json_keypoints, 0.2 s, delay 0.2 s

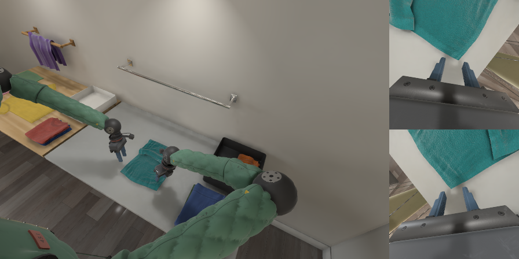R 624 -88 99, -17 25 -95, 91 -34 -25, 40. L 625 184 98, -16 -24 -96, -91 -33 24, 41. Base. Camera 202 -422 1011, 66 26 -70, 45 -89 9
{"right": {"points": [644.2, -117.0, 213.1, 597.0, -77.2, 105.9, 651.4, -97.9, 91.1]}, "left": {"points": [644.1, 213.2, 213.2, 596.8, 173.8, 105.8, 652.5, 194.3, 91.2]}, "base": [0.0, 0.0, 0.000]}

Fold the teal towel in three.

{"right": {"points": [617.5, -88.3, 208.9, 576.6, -71.1, 93.1, 638.5, -81.2, 86.8]}, "left": {"points": [615.4, 185.2, 207.9, 574.6, 168.8, 91.8, 636.6, 178.2, 85.8]}, "base": [0.0, -0.1, 0.000]}
